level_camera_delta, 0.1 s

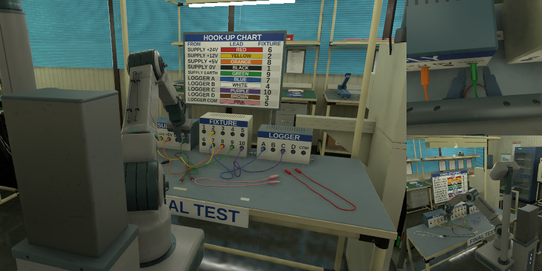R -91 405 1323, 15 86 48, 95 1 -31, 28. Base. Camera 466, 0 28 96, 100 0 0

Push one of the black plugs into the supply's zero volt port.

R499498498500500500500 B500500500
